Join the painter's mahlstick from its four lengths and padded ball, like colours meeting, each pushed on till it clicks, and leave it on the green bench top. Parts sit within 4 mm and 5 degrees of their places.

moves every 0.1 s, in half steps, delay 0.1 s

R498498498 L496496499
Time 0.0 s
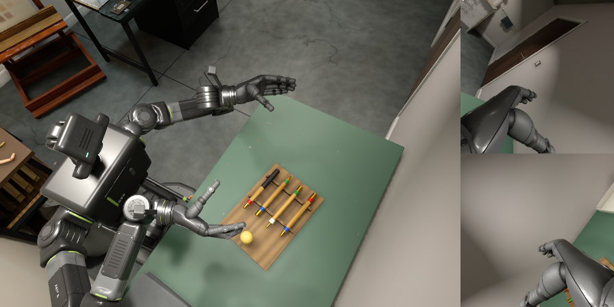C562 R481664302587491549549528418096t515488623i521606624m504606625r487607622l472604602e398672231 L520662382581490442441491420096t515512623i521394624m504394625r487393622l472396602e465731430

R496494499 L496492499e502502489
R494484499e504506501 L494482499e503508469
R492470501500500498500e505504503 L494470501500500498500e500504453
R494460501e503494506 L494460501e496494450
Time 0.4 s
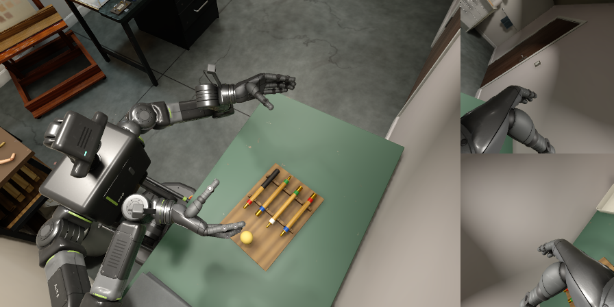C562 R481660303587490549549528417096t515488623i521606624m504606625r487607622l472604602e399672231 L519657382581489442441491420096t515512623i521394624m504394625r487393622l472396602e466731425

R494450501e497482507 L494452501e493482448
R494444499e495476507 L494444501e495472446
R496442499e495472507 L498442498e495466448
R498452498e495472507 L498450498e491466461
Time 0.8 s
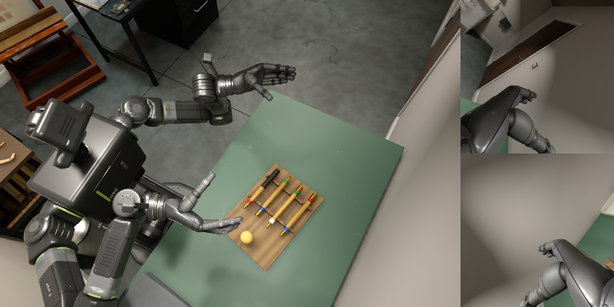C562 R480648303587490549549528417096t515488623i521606624m504606625r487607622l472604602e398667233 L519646382581489442441491420096t515512623i521394624m504394625r487393622l472396602e465725414

R500456500e493470507 L497454496e489468467
R500458498e493470505 L498456498e487468470
R498454498e493468505 L498454498e487466472
R496454499e493468505 L498454498e487464472
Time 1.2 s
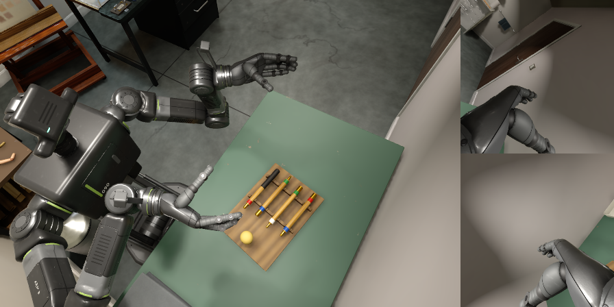C562 R480641303587490549549528418096t515488623i521606624m504606625r487607622l472604602e397661234 L519638382581489442441491420096t515512623i521394624m504394625r487393622l472396602e462718408

R498456498e495468505 L498458498e486466474
R498458498e495468505 L498458498e486466474
R498456498e495468505 L500456500e487464472
R498456498e497468505 L500454498e489462471
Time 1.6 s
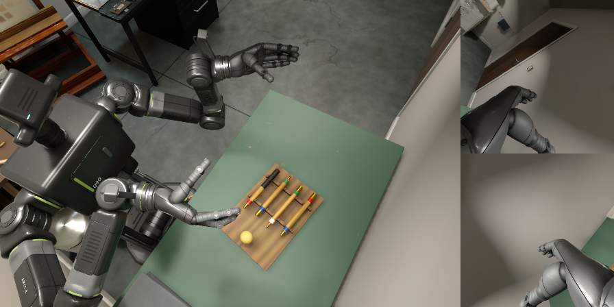C562 R480631303587490549549528417096t515488623i521606624m504606625r487607622l472604602e395654235 L519629382581489442441491420096t515512623i521394624m504394625r487393622l472396602e460710402

R500454498e497468505 L498454498e491460469
R500456498e499468504 L498456498e491462469
R498460498e499470504 L498460498e489464471
R498460500e501472504 L498458498e489462469
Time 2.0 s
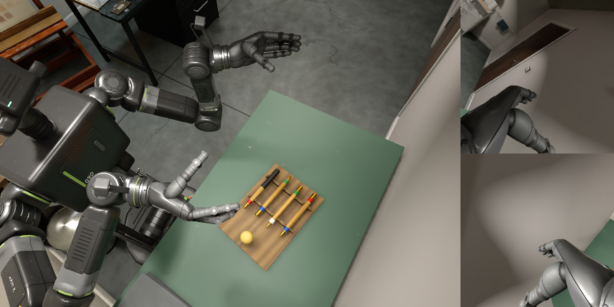C562 R481623302587490549549528417096t515488623i521606624m504606625r487607622l472604602e395647236 L519621382581489442441491420096t515512623i521394624m504394625r487393622l472396602e458703396

R498458500e501472506 L498456500e490460463
R498458498e503474506 L498456498500500500500e489460459
R498464498e503478504 L498464498e485464458
R498474498e503484504 L498474498e483472458
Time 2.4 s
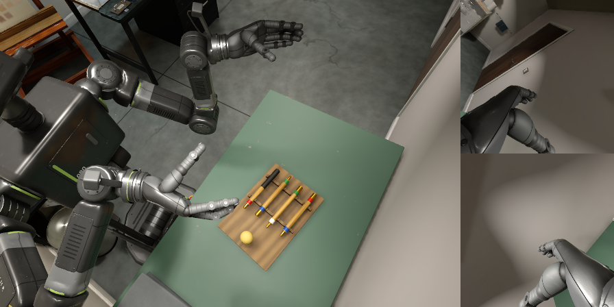C562 R481615302587490549549528417096t515488623i521606624m504606625r487607622l472604602e395642237 L519612381581490442441491420096t515512623i521394624m504394625r487393622l472396602e455694388

Re505496503 L498486498e485484460
Le493494471
R496496501
hold
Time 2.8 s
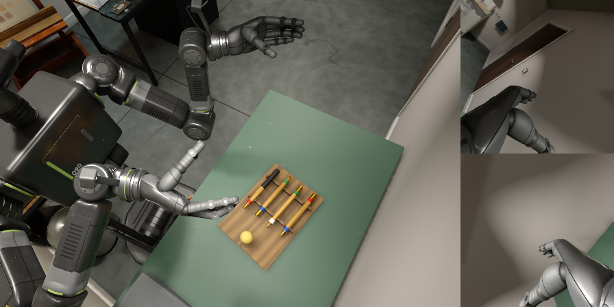C562 R481614302587490549549528418096t515488623i521606624m504606625r487607622l472604602e395642237 L520612381581490442441491420096t515512623i521394624m504394625r487393622l472396602e453693382

hold
R498498500500500502500
R498498500 B500501500
B501505500
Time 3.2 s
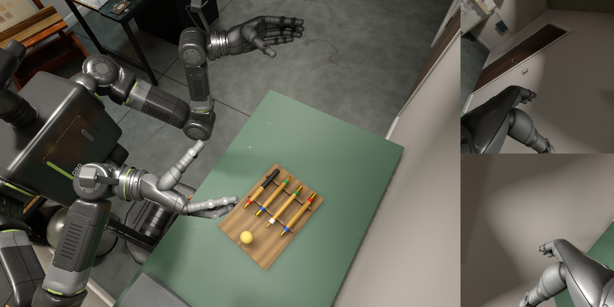C562 R481614302587491549549528418096t515488623i521606624m504606625r487607622l472604602e396641237 L520612381581489442441491420096t515512623i521394624m504394625r487393622l472396602e453693382

B503513500
B504523500
B506532500
B508539500
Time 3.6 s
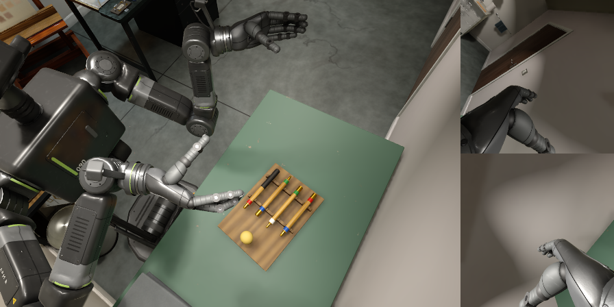C562 R486614309587491549549528418096t515488623i521606624m504606625r487607622l472604602e401641245 L524611388581489442441491420096t515512623i521394624m504394625r487393622l472396602e459693390

B509546500
B509551500
B510555500
L496496503500500500500 B511557500
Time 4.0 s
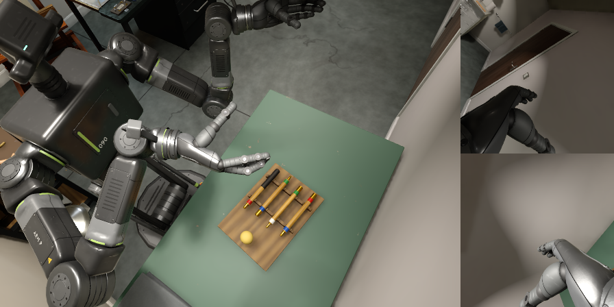C562 R500614328587491549549528418096t515488623i521606624m504606625r487607622l472604602e414641263 L538612407581489442441491420096t515512623i521394624m504394625r487393622l472396602e472693408

B511559500
L498498502 B511559501
B511559500
B511556500
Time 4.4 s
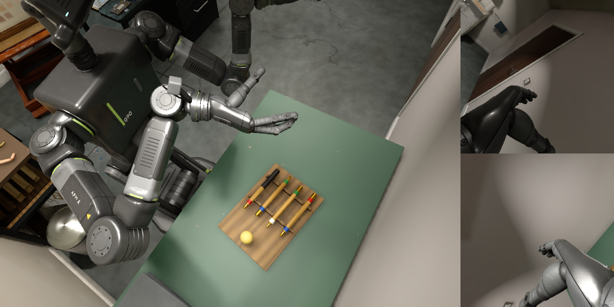C562 R517614353587491549549528418096t515488623i521606624m504606625r487607622l472604602e430641285 L556612432581490442441491420096t515512623i521394624m504394625r487393622l472396602e488692430

B510551500
B508544500
B507539500
B506531500
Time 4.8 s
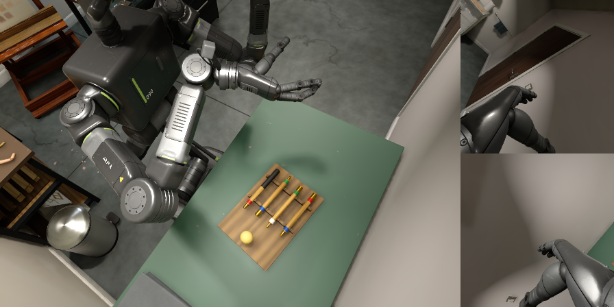C562 R528614368587491549549528417096t515488623i521606624m504606625r487607622l472604602e442641302 L566612447581490442441491420096t515512623i521394624m504394625r487393622l472396602e500692447

B504523500
B503514500
B501506500
hold
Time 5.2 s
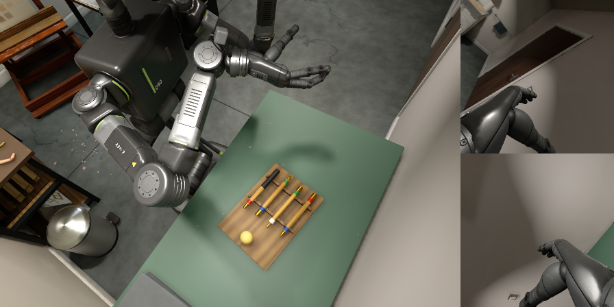C562 R532614373587491549549528418096t515488623i521606624m504606625r487607622l472604602e446641307 L570612453581490442441491420096t515512623i521394624m504394625r487393622l472396602e504692453

hold
hold
hold
hold
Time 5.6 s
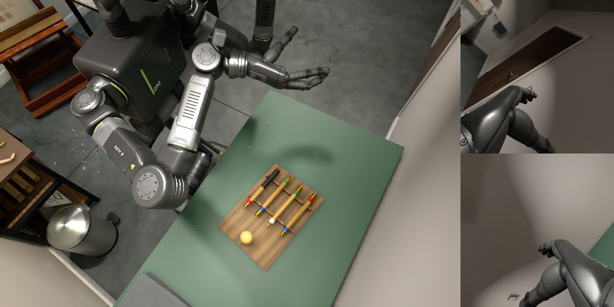C562 R532614372587491549549528418096t515488623i521606624m504606625r487607622l472604602e446641308 L570611452581490442441491420096t515512623i521394624m504394625r487393622l472396602e504692453

hold
hold
hold
Rt500502501i500498501m500497500r500497500l500498501 L493506493504502499500t500498501i500502501m500503500r500503500l500502501e496510513
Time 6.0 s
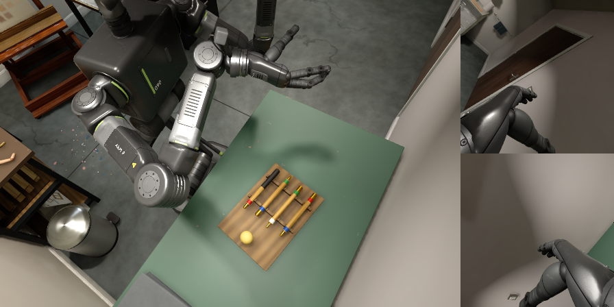C562 R532614373587491549549528418096t515488623i521606624m504606625r487607622l472604602e446641308 L570612452581490442441491420096t515512623i521394624m504394625r487393622l472396602e504692453

Rt500508501i500492501m500492500r500492500l500494503 L488518488508504497500t500492501i500508501m500508500r500509500l500506503e489524530
Rt500511501i500489501m500488500r500488500l500492504 L480536479513510496500t500489501i500511501m500512500r500512500l500508504e475544547
Rt500512500i500487500m500488500r500488500 L474554468519514493500t500488500i500513500m500512500r500512500e459558547
Rt500512500i500489500m500488500r500488500l501495502 L467568457525518492500t500488500i500511500m500512500r500512500l501505502e443568546
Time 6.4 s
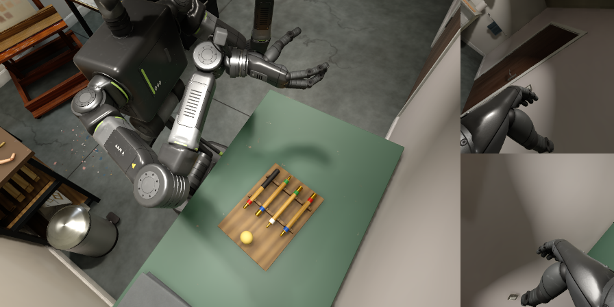C562 R532614373587491549549528418080t515499624i521593626m504595625r488595622l472597606e446641308 L567619447577493437436500423080t515501624i521406626m504406625r488405622l472403606e499700461

Rt500512500i500489500m500488500r500489500l501493503 L463580449529522491500t500498500i500501500m500501500r500506500l501506503e431572548
Rt500512500i500495500m500496500r500494500l500491503 L461582446531522491500t500487500i500506500m500504500r500506500l500509503e425568547
Rt500502500i500499500m500499500r500499500l500492502 L461582446531522491500t500497500i500502500r500502500e421560539
Rt500504500i500498500m500498500r500498500l500495500 L461582448533522491500t500496500i500504500m500505500r500503500e422552543
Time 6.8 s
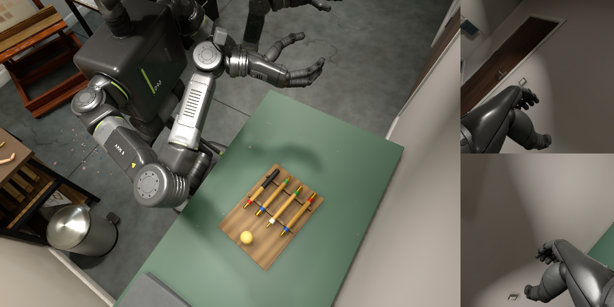C562 R532614373587491549549528418059t515512624i521585625m504586625r488585622l472587609e446641308 L559637436566503425426520435062t515490624i521414626m504412625r488414622l472412609e484714470

Rt501517498i500489499m500493499l500498500 L461582448531522489500t500496500i500502500m500501500e426542555
Rt499500500i500498500m500498500 L463584447531522491500t501480498i500510500m500504500e431532562
Rt500495500m500499500 L463584447531522491500t500501500i500501500m500502500e437522563
Rm500501500 L461582448531522491500i500499500m500502500
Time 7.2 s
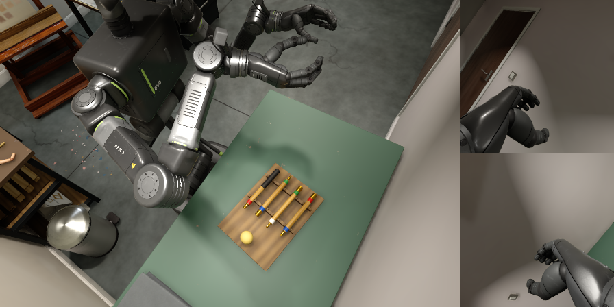C562 R532614373587491549549528418054t515513624i521582625m504582625r488583622l472585609e446641308 L550657424554519418419540456051t516483624i521419626m504416625r488415622l472413610e470721481

Rt500496500 L461582446531522491500
L461580446531522491500t500504500
L463580445531522491500t500501500
L463584445531522491500
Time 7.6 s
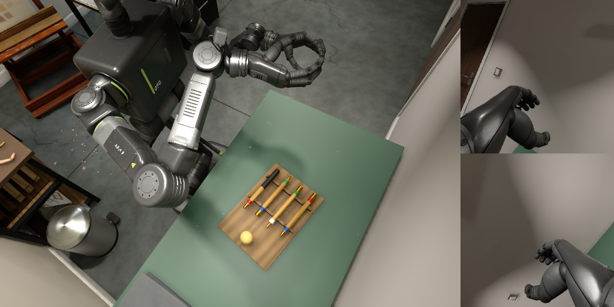C562 R532614373587491549549528418056t515511624i521582625m504582625r488583622l472585609e446641308 L543672414544532416417551476059t515490624i521416626m504416625r488415622l472413610e461722491

L463584445531522491500
L463582445531522491500
L462582443531522491500e509484533
L462582443531522491500e514484526
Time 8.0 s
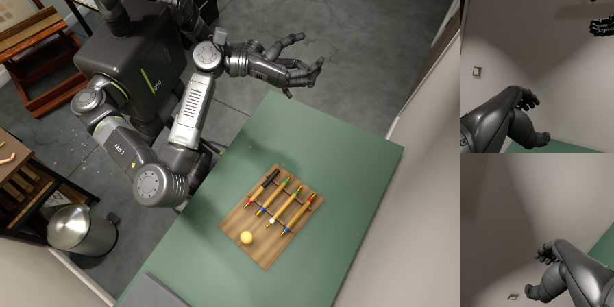C562 R532614373587491549549528418056t515511624i521582625m504582625r488583622l472585609e446641308 L535691402534548419419559501059t515490624i521416626m504416625r488415622l472413610e459720498

L462582443531522491500e519488515
L463580445531522491500e521492505
L462582443533522491500
L462580443531522491500
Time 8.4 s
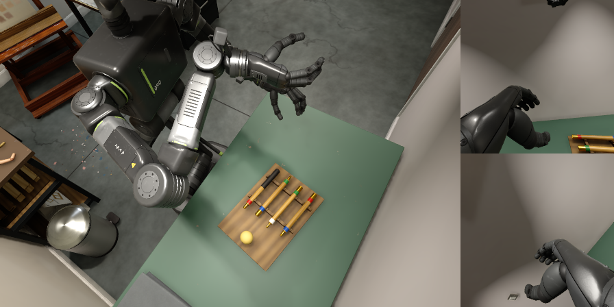C562 R532614373587491549549528418056t515511624i521582625m504582625r488583622l472585609e446641308 L528709391525564427426561527059t515490624i521416626m504416625r488415622l472413610e463718499

L460582444531522491500
L463574447529520491500
L468568453525518492500
L468564455523518492500
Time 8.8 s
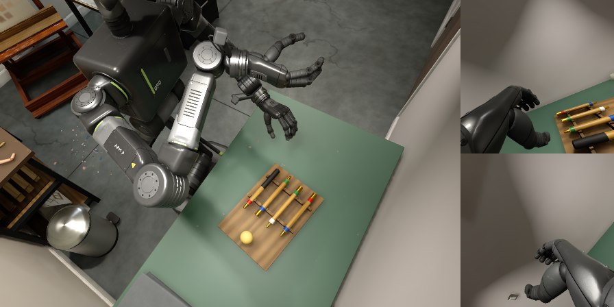C562 R532614373587491549549528418056t515511624i521582625m504582625r488583622l472585609e446641308 L519728379520577440436557552059t515490624i521416626m504416625r488415622l472413610e468718495

L471560458523516492500
L474550464521514494500
L479540471515512495500
L485528480512508496500
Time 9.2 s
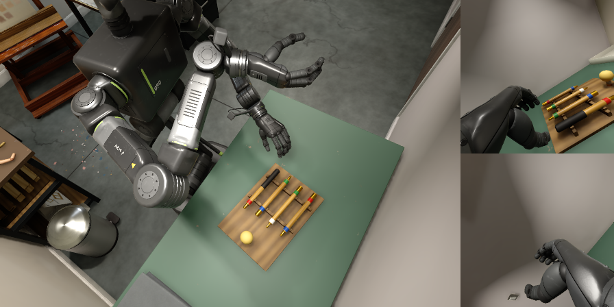C562 R532614373587491549549528418056t515511624i521582625m504582625r488583622l472585609e446641308 L515738372518584449444552565059t515490624i521416626m504416625r488415622l472413610e472718489

L490516487506504499500
L495506495502502500500
hold
hold
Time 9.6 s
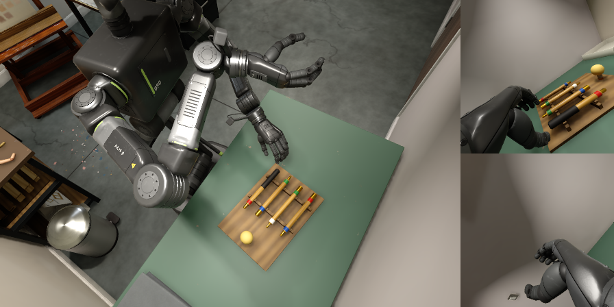C562 R532614373587491549549528418056t515511624i521582625m504582625r488583622l472585609e446641308 L514740371517585450445551567059t515490624i521416626m504416625r488415622l472413610e473718488

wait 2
L496496501
R496496501
L498496500
hold
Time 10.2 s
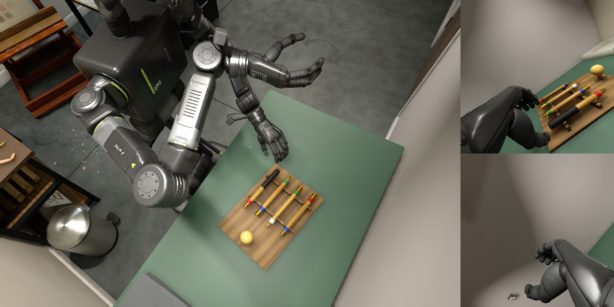C562 R531614373587491549549528418056t515511624i521582625m504582625r488583622l472585609e446641308 L514740371517585450445551567059t515490624i521416626m504416625r488415622l472413610e473719488

R496498503
L498498502
hold
R498500502502498502500
R501508506505496503500
R506520511511492508500e498508498
